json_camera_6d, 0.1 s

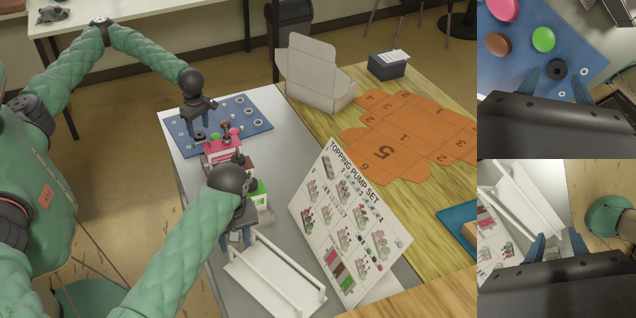R -9 203 1083, 6 73 68, -95 26 -20, 46. L -146 -110 1658, 6 74 67, -68 52 -51, 61. Camera 1082, -6 -73 -68
{"right": {"position": [-0.009, 0.203, 1.083], "rotation": [0.320, 0.627, -0.710, -0.945, 0.260, -0.197], "gripper": 0.046}, "left": {"position": [-0.146, -0.110, 1.658], "rotation": [0.728, 0.430, -0.533, -0.683, 0.523, -0.510], "gripper": 0.061}}

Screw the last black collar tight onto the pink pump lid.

{"right": {"position": [-0.009, 0.203, 1.083], "rotation": [0.320, 0.627, -0.710, -0.945, 0.260, -0.197], "gripper": 0.046}, "left": {"position": [-0.146, -0.107, 1.660], "rotation": [0.728, 0.430, -0.534, -0.683, 0.523, -0.510], "gripper": 0.061}}
